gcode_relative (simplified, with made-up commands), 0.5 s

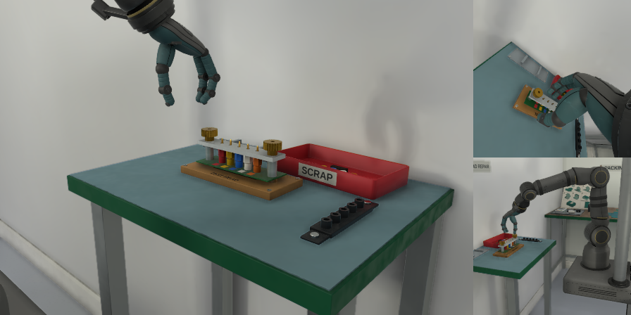R 445 146 127, 0 0 -100, 97 -25 0, 40, tips 12 13 104, 20 66 105, 5 66 105. Base. Camera 39 -319 206, 72 64 -27, 67 -74 0

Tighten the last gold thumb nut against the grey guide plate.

G91 G1 X-14.8 Y-0.8 Z-1.4 A0.0 B-0.3 C4.9 S40.4
